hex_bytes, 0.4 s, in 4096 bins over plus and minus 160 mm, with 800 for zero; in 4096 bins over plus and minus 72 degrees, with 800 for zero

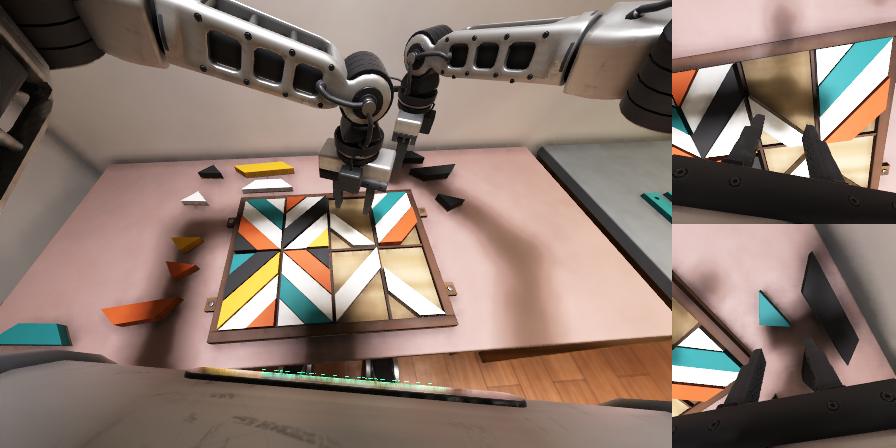R 152 346 440, 0 100 0, 34 0 94, 45. L 33 334 282, 0 100 0, 95 0 -31, 45. Base. Head 4 55. Camera 414, 0 82 57, 100 0 0

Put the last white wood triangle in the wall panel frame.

BDE6A384380080080098476D17B7FB805802480984800800800800800
